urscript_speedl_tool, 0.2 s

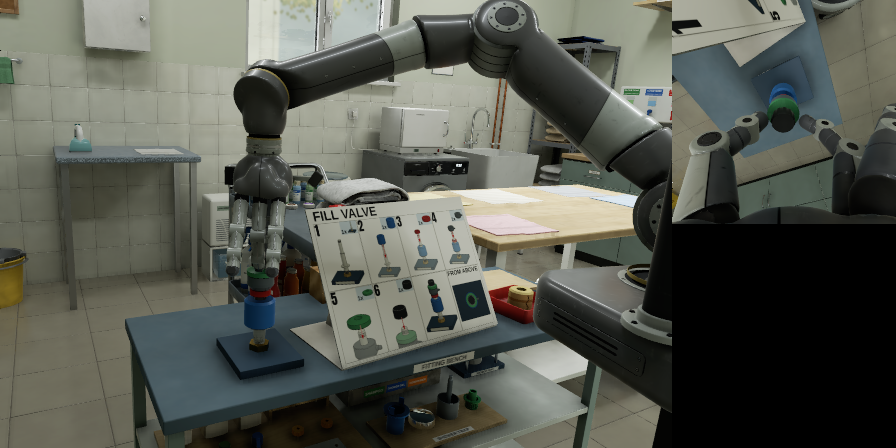R -117 279 907, 0 100 0, 2 0 -100, 42, tips 0 -34 176, 30 125 157, 0 31 178, -30 124 158. Camera 1259, 1 23 97, 100 -5 0

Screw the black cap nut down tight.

speedl(in_tool([0.000, -0.004, -0.003, 0.00, 0.00, -1.91]), a=5)
rq_move(203)
set_thumb([0.000, 0.032, 0.000])
set_index([0.000, 0.000, 0.000])
set_middle([0.000, -0.025, 0.000])
set_ring([0.000, 0.000, 0.000])
